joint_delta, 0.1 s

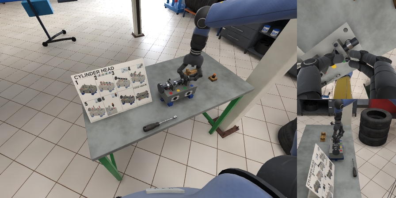R joints 117 52 -130 106 -69 11 -105, 732 -412 975, 0 0 -100, -42 -91 0, 11, tips 0 -18 159, 15 15 160, -15 17 161. Torso joints 728. Base. Head -12 49. Camera 133 -23 1541, 64 -13 -76, -21 -98 0

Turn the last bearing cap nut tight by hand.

R500501500501501498494501i500500500m500500500 B500500500
